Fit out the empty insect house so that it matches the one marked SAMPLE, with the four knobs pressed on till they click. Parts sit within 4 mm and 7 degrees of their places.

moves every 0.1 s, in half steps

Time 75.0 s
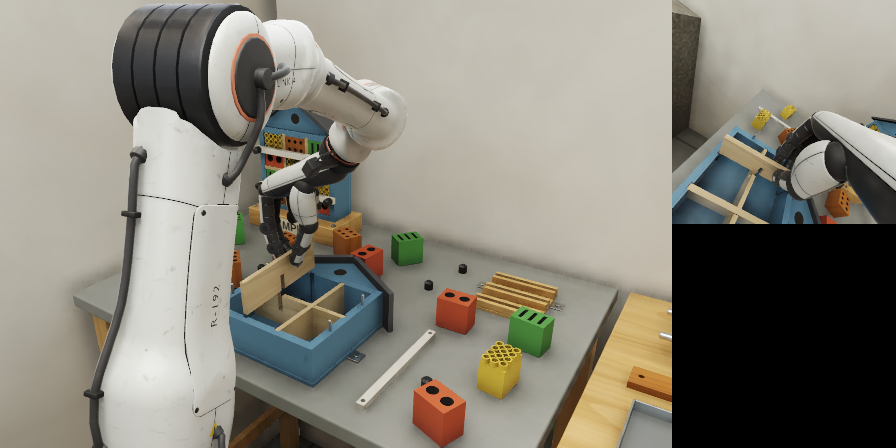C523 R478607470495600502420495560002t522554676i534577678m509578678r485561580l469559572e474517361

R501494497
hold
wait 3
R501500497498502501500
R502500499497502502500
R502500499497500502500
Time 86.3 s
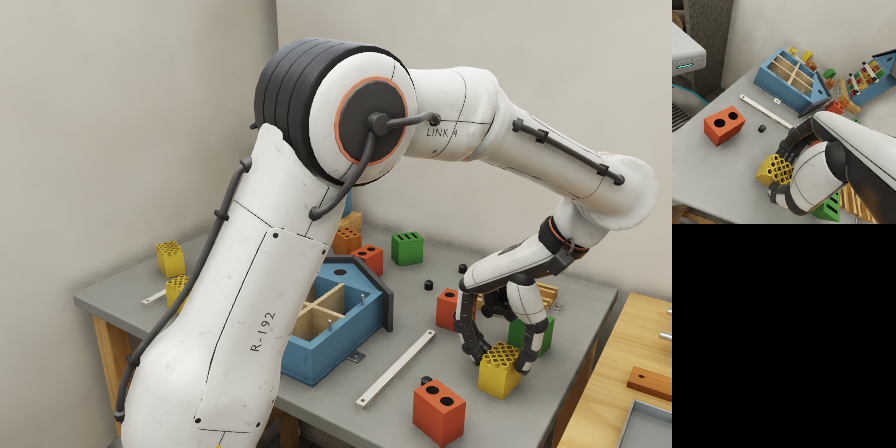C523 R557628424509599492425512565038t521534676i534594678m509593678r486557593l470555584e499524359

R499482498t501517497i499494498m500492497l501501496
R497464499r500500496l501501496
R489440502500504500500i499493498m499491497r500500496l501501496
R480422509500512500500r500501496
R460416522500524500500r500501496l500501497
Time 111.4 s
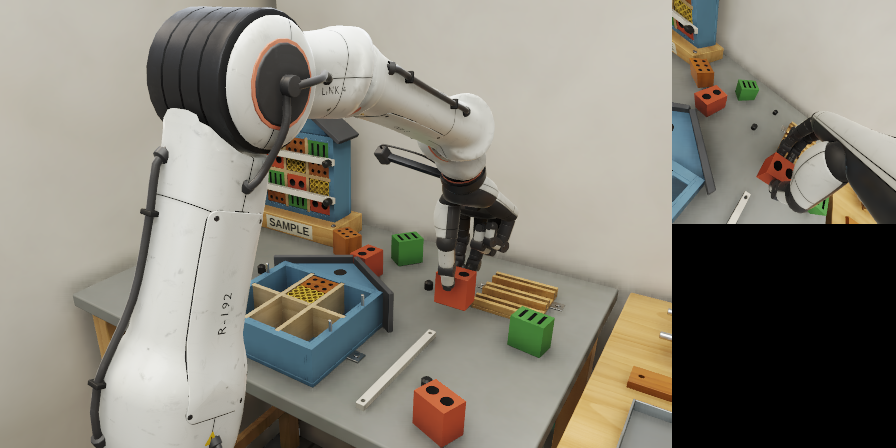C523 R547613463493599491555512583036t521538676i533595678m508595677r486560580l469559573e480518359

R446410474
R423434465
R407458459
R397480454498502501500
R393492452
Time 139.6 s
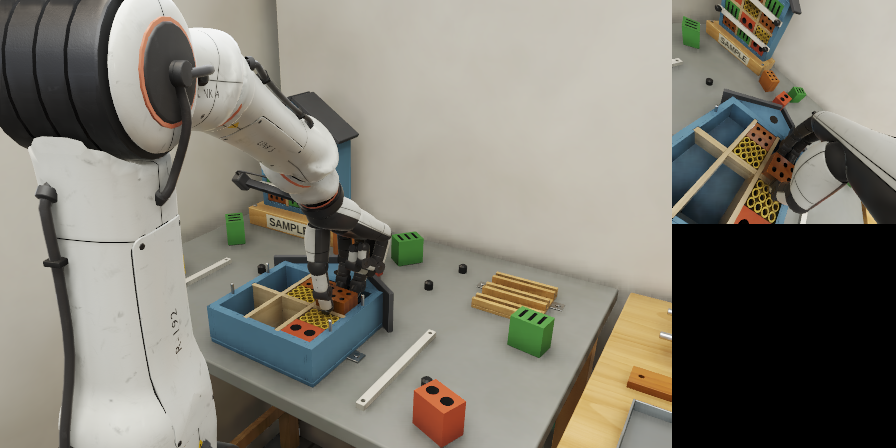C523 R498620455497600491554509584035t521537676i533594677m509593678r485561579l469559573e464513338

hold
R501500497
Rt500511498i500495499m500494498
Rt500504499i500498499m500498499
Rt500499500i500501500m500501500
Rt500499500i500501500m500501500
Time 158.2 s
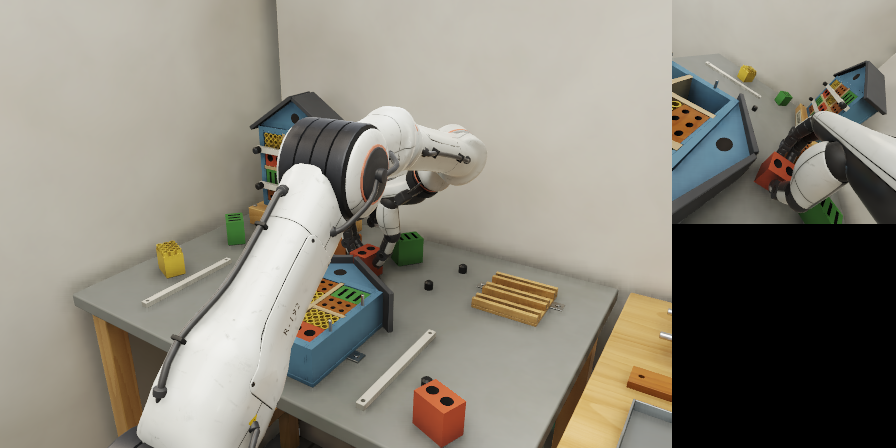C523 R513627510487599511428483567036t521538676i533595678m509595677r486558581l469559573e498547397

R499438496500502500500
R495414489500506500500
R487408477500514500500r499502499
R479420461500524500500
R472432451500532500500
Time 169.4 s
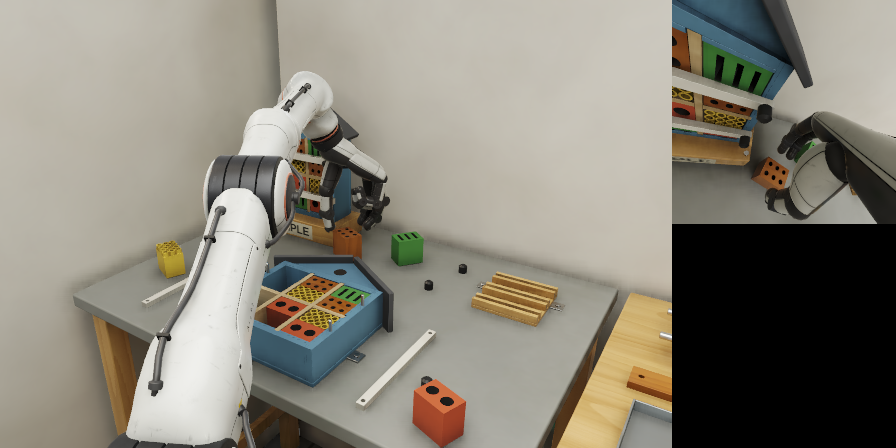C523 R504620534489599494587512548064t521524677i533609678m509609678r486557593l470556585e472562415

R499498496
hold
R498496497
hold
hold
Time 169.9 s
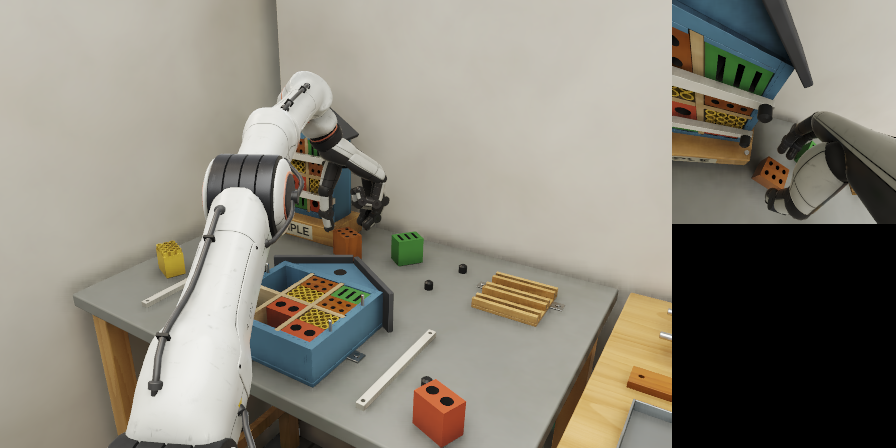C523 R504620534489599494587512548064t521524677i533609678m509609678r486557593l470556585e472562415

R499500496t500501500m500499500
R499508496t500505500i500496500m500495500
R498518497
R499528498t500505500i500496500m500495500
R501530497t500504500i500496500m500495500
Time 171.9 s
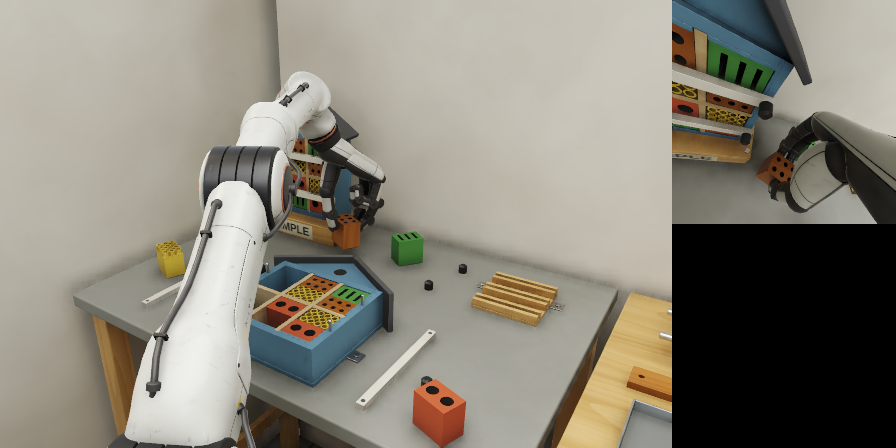C523 R503617533490599495587512549035t522538676i533595678m509594679r486557587l470557579e472558413

R479408459500494500500r500501496l501501497
R470420445500492500500r500501496l500501497
R461434432500488500500
R457450423498486501500r500501496l500501497
R455464415498486501500
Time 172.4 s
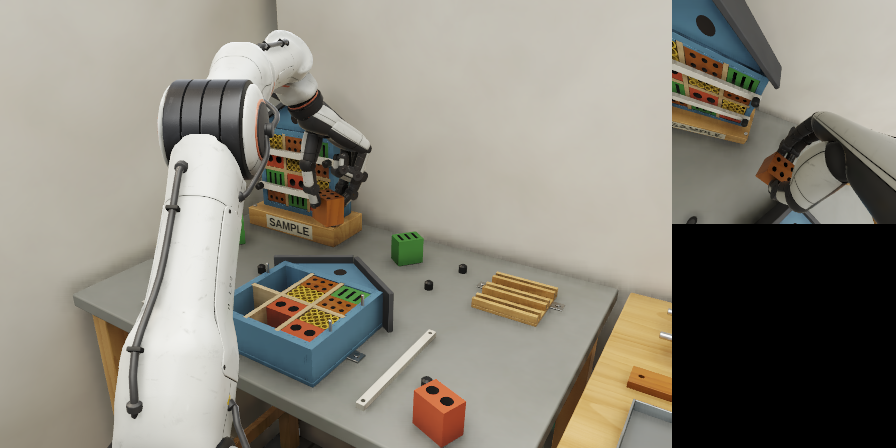C523 R494600518490599494582512556035t522538676i533595678m509594679r486558582l469558575e468536396

R450474408498486501500
R445482400498484501500r499502498l500501499
R441490395497484499500
R442494392497484499500
R439500392498482501500
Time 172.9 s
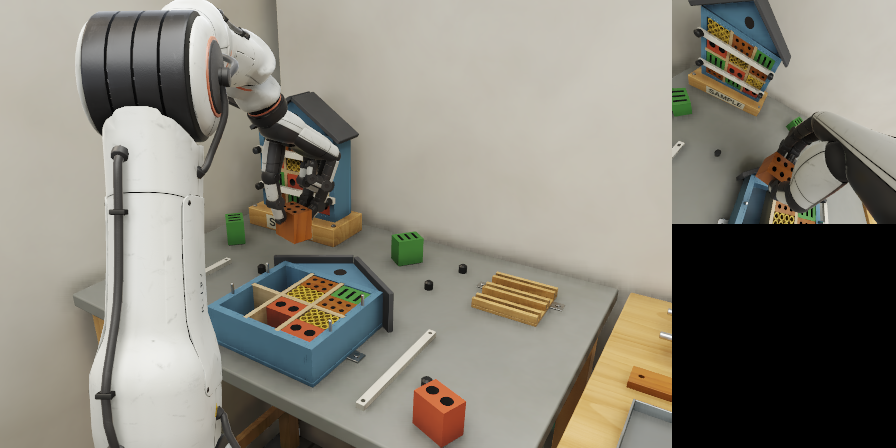C523 R479597492492599493573511568035t522538676i533595678m509594679r486560580l469560573e463518367

R438502390498482501500
R440504393496482501500
R441510395496482501500
R447520403497484502500
R455528419497486502500
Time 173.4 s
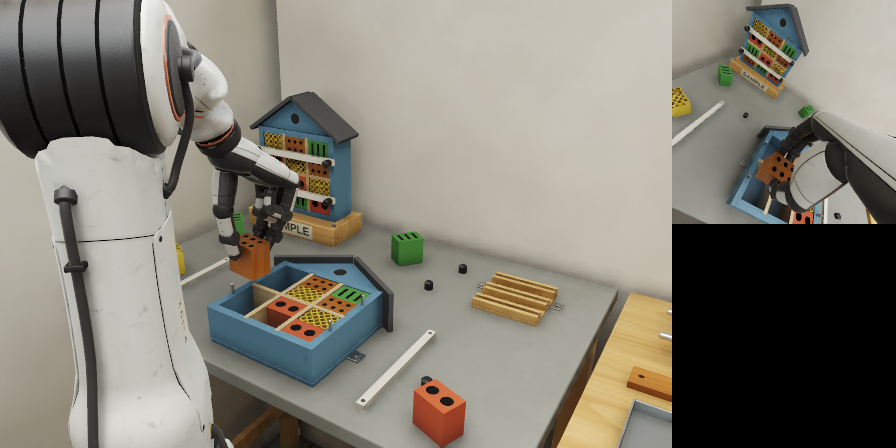C523 R462601461493599492560510580035t522538676i533595678m509594679r486560580l469560573e463513338

R473534449
R487534477497496502500
R497524492
R501510497498500501500
R503502501
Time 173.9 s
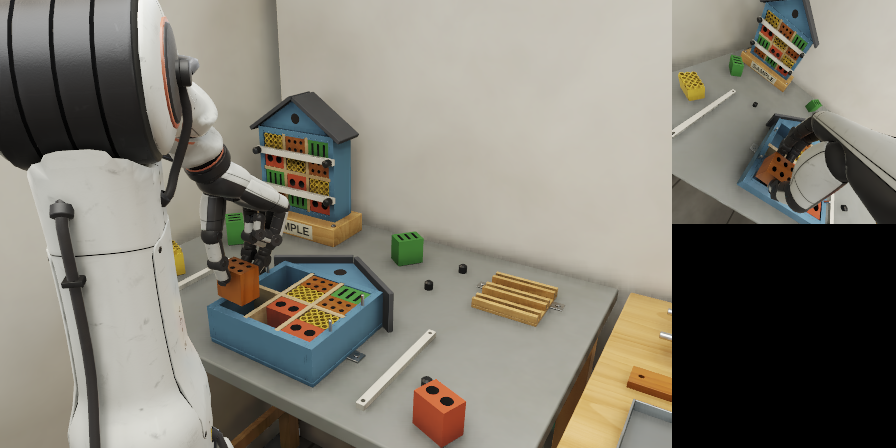C523 R459607456493599491557512581035t522538676i533595678m509594679r486560580l469560573e464513333

hold
R502498499
hold
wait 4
R502500499
Rt500514497m499490496r500501499
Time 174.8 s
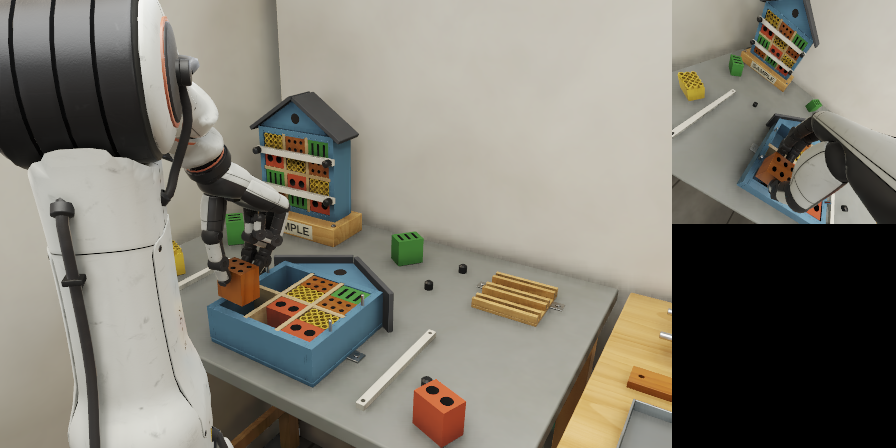C523 R459607456493599490557512581035t522538676i533595678m509594679r486560580l469560573e464513334

R502498499
hold
hold
hold
R502504499501496497500
R500508500502494496500
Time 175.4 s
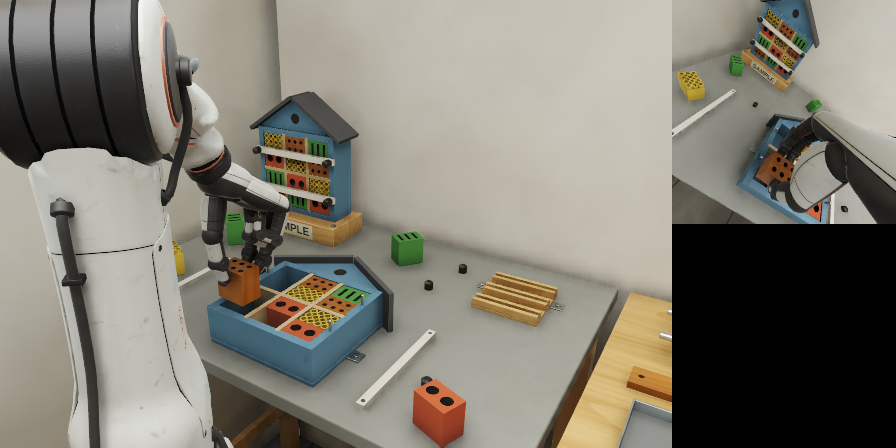C523 R459608456494599490556511582035t522537677i533595678m509593678r486561579l469560573e464513334

R499510498502494496500
R501506497501496497500
R502504499
R502504499
R501508497
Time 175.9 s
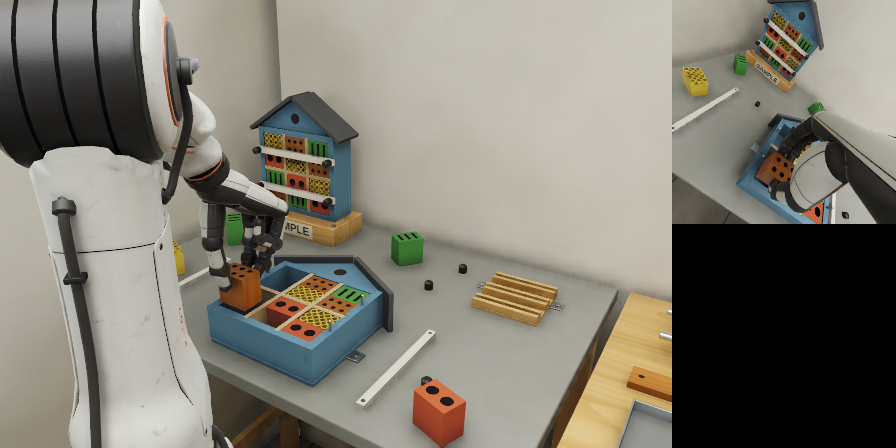C523 R459610457496600491554510584035t522537677i533595678m509593678r486561579l469560573e464513334

R501510497
R502510499
R502508499
R502508496
R501510494
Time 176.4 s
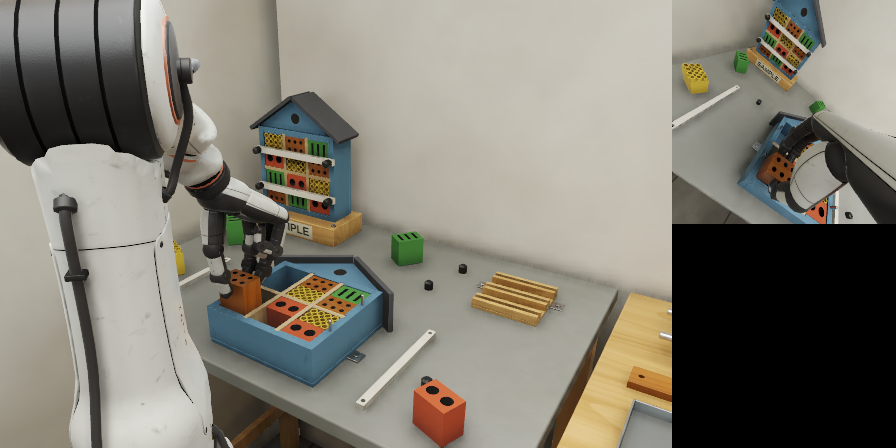C523 R459613456496600491554510584035t522537677i533595678m509593678r486561579l469560573e464513335

R499510496
R499510498
R501508497
R501508497
R501508497
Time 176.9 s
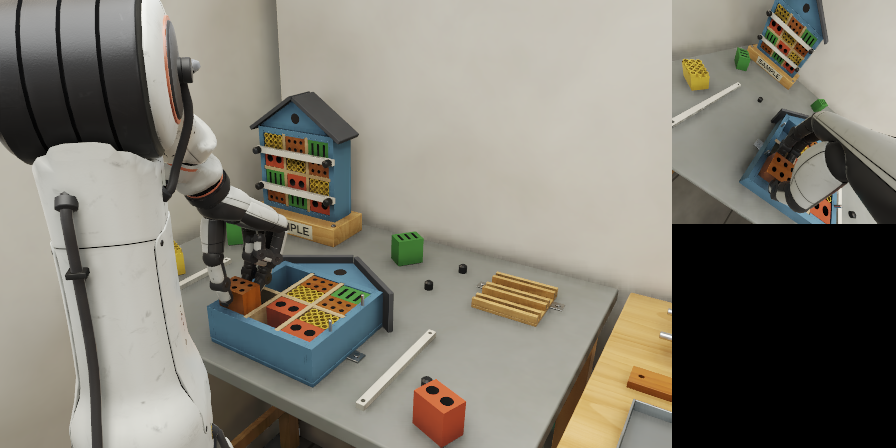C523 R458616456496600491554510584035t522537677i533595678m509593678r486561579l469560573e463513336

R501508497
R501508497t499515497
R502508499
R502508499
R502506499
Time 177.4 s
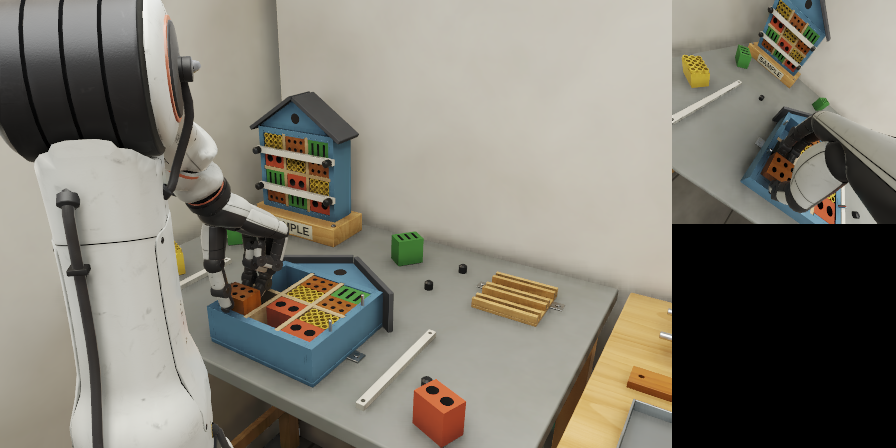C523 R458619456496600491554510584035t521537677i533595678m509593678r486561579l469560573e463513337

R501506497
hold
hold
R502498499
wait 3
Rt500514497m500492497
R501500497t500506499i500498500m500496499
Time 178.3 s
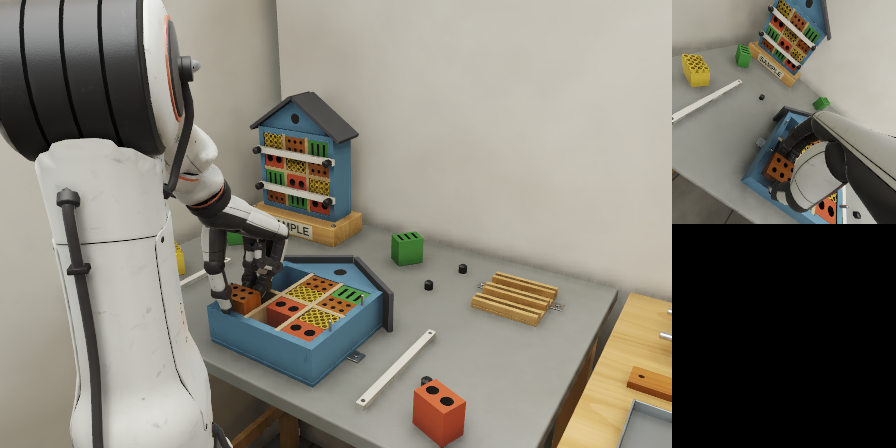C523 R458619456496600491554510584036t521537677i533594677m509593678r486561579l469560573e463513337

R501502497t500499500i500501500m500501500
Ri500501500
Rt500498500i500502500m500501500
Rt500498500i500502500m500502500
Rt500496500i500504500m500504500
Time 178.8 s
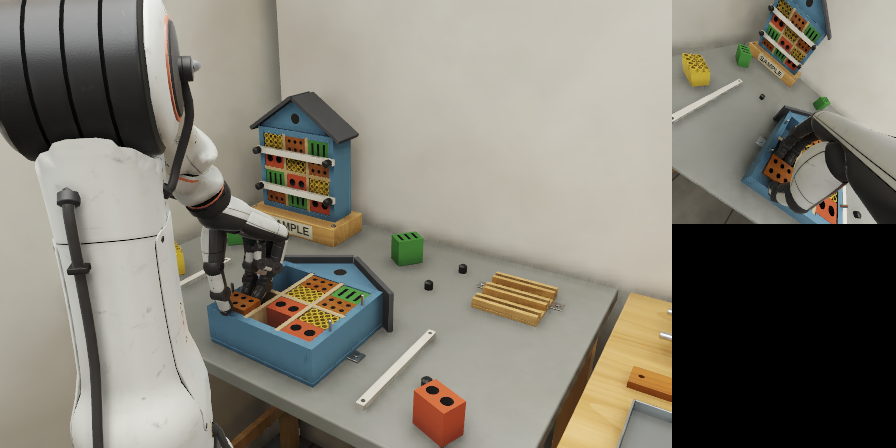C523 R458620456496599491554510584040t521535677i533597678m509596679r486561579l469560573e463513337

Rt500491500i500509500m500511499r500498506l501497504
Rt501485499i500514500m500515499r500498505l500498504
Rt501484499i500518500m500517499r500497510l501497508
Rt500489500i500512500l501499504
Ri500505500r500500505
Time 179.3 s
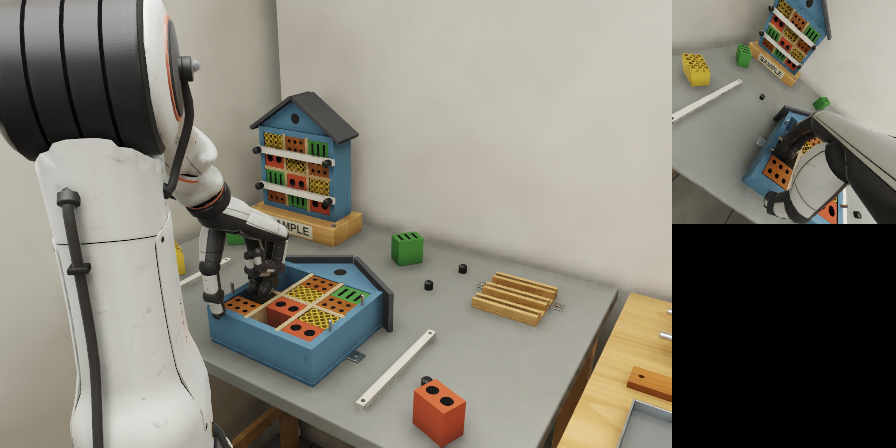C523 R458620456496600491554510584078t521517676i533617678m509616678r486557589l469556580e463513337

Rr500500503l500500502
Rr500500503
Rl500500502
Rr500500502l501500503
R502496499
R501482502
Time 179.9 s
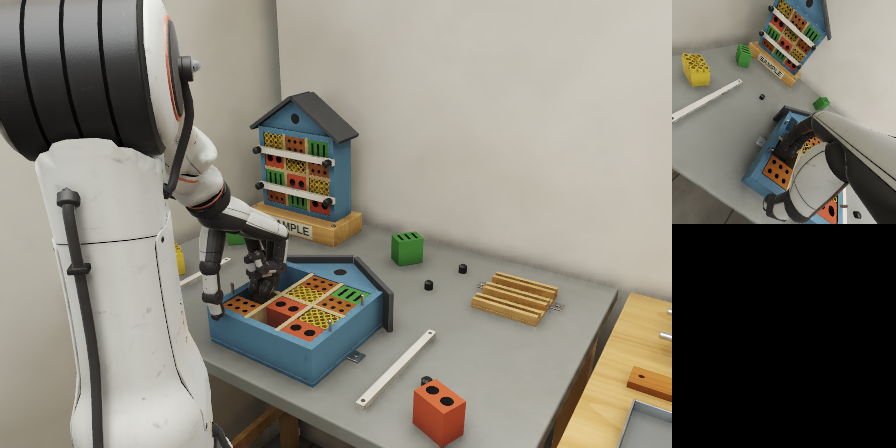C523 R458620456496600491554510584080t521515677i533617678m509617678r486557594l470556584e463513337

R501466504500498500500
R496458529502492499500
R488458564503484498500
R479466594506478498500
R477478609506476498500
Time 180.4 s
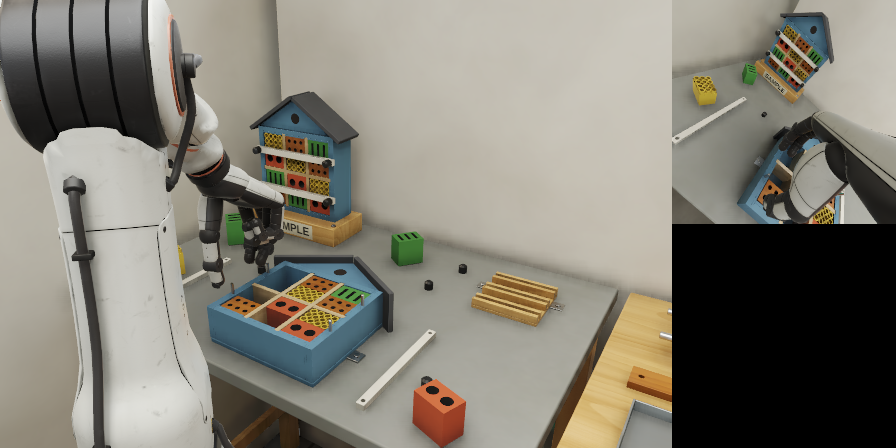C523 R456610469498600493545507589080t521515677i533617678m509617678r486557594l470556584e462513344

R477488617509474499500
R476494618512474499500
R476496618512474499500
R477496619512474499500
R478498618513474501500
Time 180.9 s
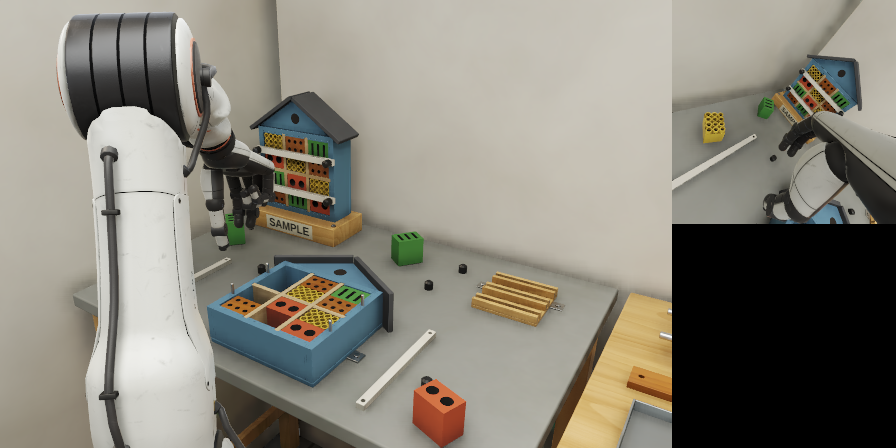C523 R449608502502600498521502598080t521515677i533617678m509617678r486557594l470556584e459520370

R477498617513474501500
R478500618511474502500
R477502619512474504500
R480506613512476504500
R481508604512478504500
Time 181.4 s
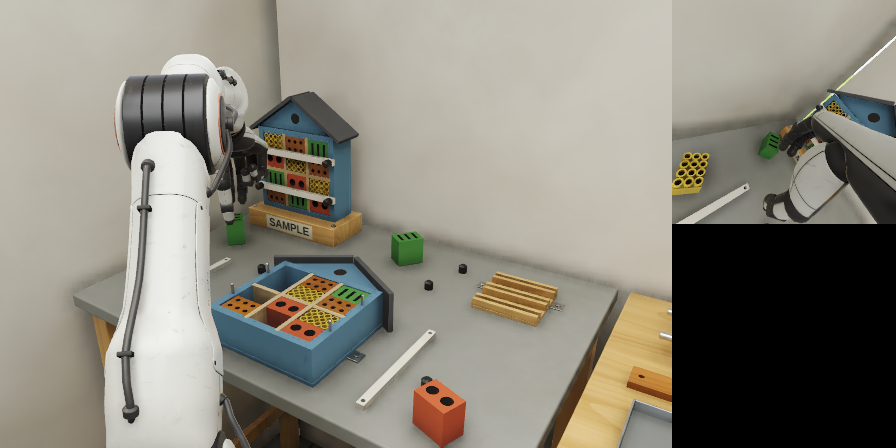C523 R443609535501600504496496600080t521515677i533617678m509617678r486557594l470556584e458537396

R483512593512480504500
R485518578511484502500
R485524568509486503500
R490528550508488504500
R495534528
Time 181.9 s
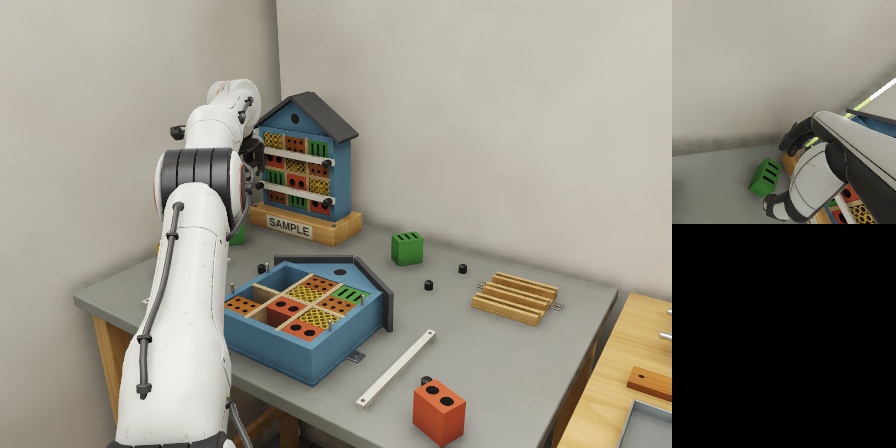C523 R439615556498600510480490598080t521515677i533617678m509617678r486557594l470556584e458561415

R498530511504498502500
R498518501
R500504500
R499498498
R501498497
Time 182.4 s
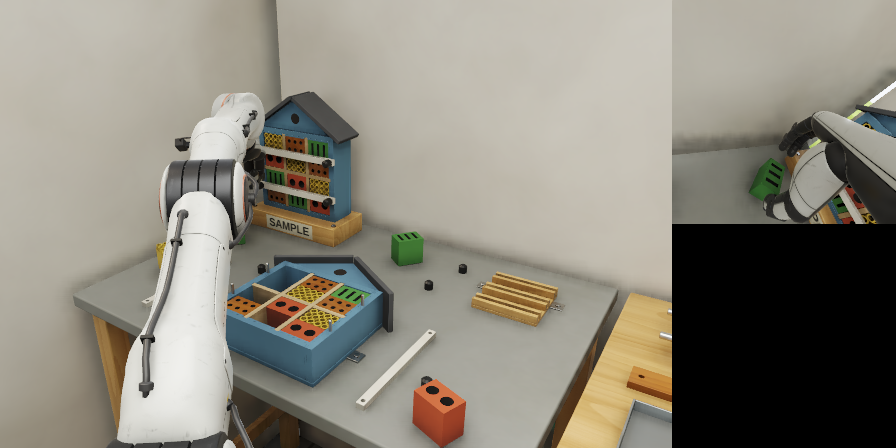C523 R439620558497599511480489597080t521515677i533617678m509617678r486557594l470556584e459563416

hold
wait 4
R499496496
hold
hold
hold
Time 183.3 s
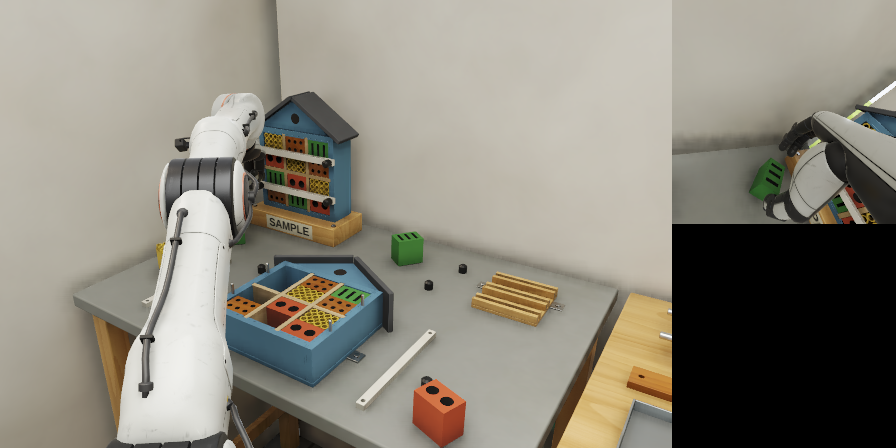C523 R439619558497599511480488597080t521515677i533617678m509617678r486557594l470556584e459563416

R502484492
R504474488502498499500
R505486487
R505512487
R504518492
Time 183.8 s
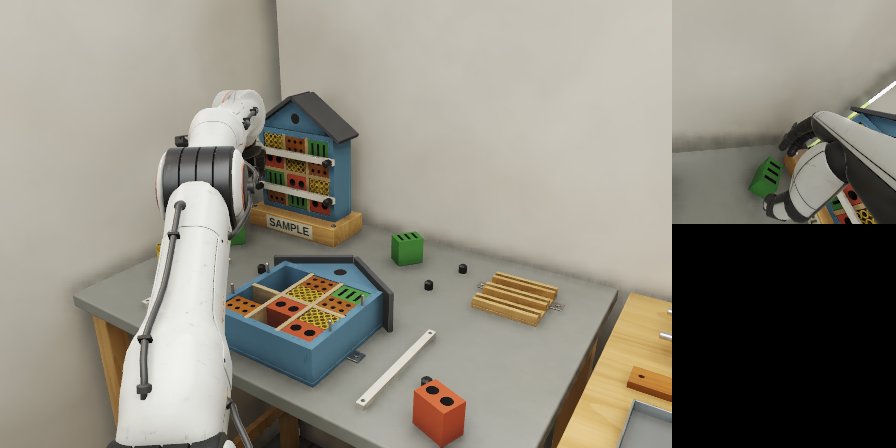C523 R440618556497599512479488597080t521515677i533617678m509617678r486557594l470556584e459558413

R502506496
R501498497
hold
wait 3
R493506504
R491516511
